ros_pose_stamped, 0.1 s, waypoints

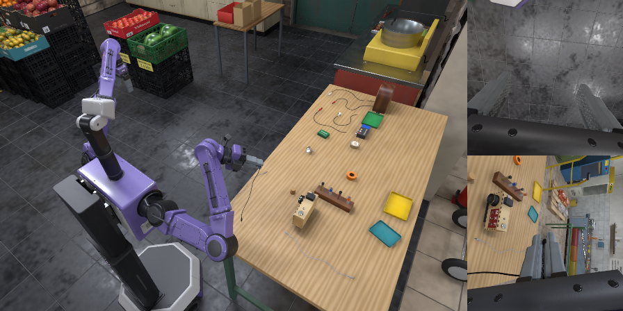R 402 -469 383, 61 -67 -42, 28 -31 91, 7. L 421 419 405, 0 0 -100, 0 100 0, 94. Base. Camera -231 -922 1203, 52 48 -70, 63 -77 -6
right_pose: {position: {x: 0.4018, y: -0.4686, z: 0.3832}, orientation: {x: 0.786, y: 0.306, z: 0.195, w: 0.502}}
right_gripper: {position: 0.0065}
left_pose: {position: {x: 0.4208, y: 0.4191, z: 0.4053}, orientation: {x: 0.000, y: 1.000, z: 0.000, w: 0.001}}
left_gripper: {position: 0.0940}
base: {forward: 0.0000, left: 0.0000, turn_left: 0.000}

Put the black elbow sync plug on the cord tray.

right_pose: {position: {x: 0.4047, y: -0.4695, z: 0.3813}, orientation: {x: 0.785, y: 0.303, z: 0.194, w: 0.504}}
right_gripper: {position: 0.0004}
left_pose: {position: {x: 0.4233, y: 0.4191, z: 0.4043}, orientation: {x: 0.000, y: 1.000, z: 0.000, w: 0.000}}
base: {forward: 0.0478, left: -0.0003, turn_left: -0.016}
